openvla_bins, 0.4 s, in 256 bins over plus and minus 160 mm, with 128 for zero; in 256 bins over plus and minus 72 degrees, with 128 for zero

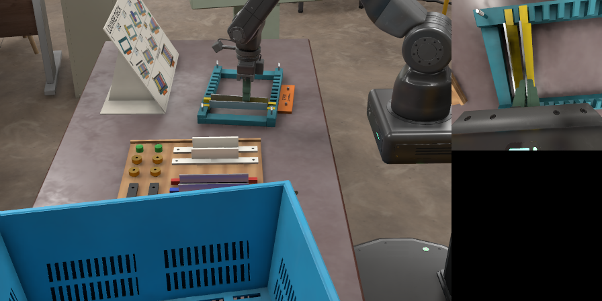R 59 -155 1953, -2 85 53, 14 -52 84, 2. Base. Camera 951, -2 -85 -53

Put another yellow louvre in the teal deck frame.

127 132 131 128 129 126 33 128 128 128
